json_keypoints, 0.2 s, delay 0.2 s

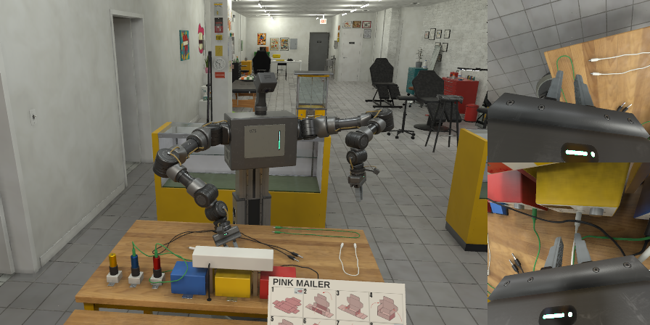R 607 -259 76, 43 30 -85, 3 -95 -31, 23. L 423 392 204, 10 10 -99, 71 -70 0, 23. Base. Camera 2046 -579 943, -93 23 -30, 24 97 0
{"right": {"points": [555.5, -294.8, 178.2, 606.6, -238.7, 82.8, 608.1, -279.7, 69.2]}, "left": {"points": [410.6, 379.4, 322.8, 437.9, 376.6, 204.1, 407.3, 406.9, 204.1]}, "base": [0.0, 0.0, 0.000]}

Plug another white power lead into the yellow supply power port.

{"right": {"points": [562.5, -306.8, 183.7, 592.4, -240.4, 85.8, 606.8, -279.2, 73.5]}, "left": {"points": [410.5, 379.5, 322.8, 437.8, 376.7, 204.0, 407.3, 407.0, 204.1]}, "base": [0.2, 0.0, 0.000]}
